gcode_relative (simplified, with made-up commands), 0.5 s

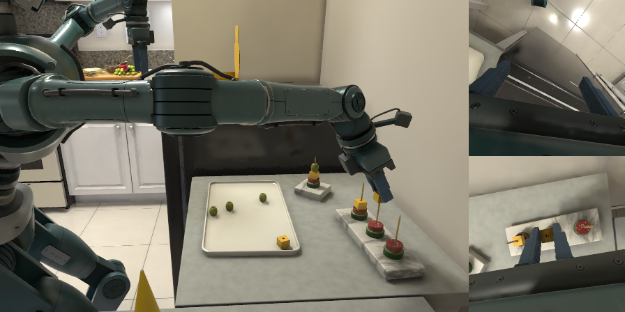R 673 -433 120, 48 -14 -87, -28 -96 0, 20. L 329 229 308, 0 0 -100, 0 100 0, 110. Base. Camera 151 -891 430, 38 86 -35, 92 -40 0

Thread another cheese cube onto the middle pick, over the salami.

T1 G91 G1 X0.2 Y0.0 Z-46.1 A0.0 B0.0 C0.0 S18.8
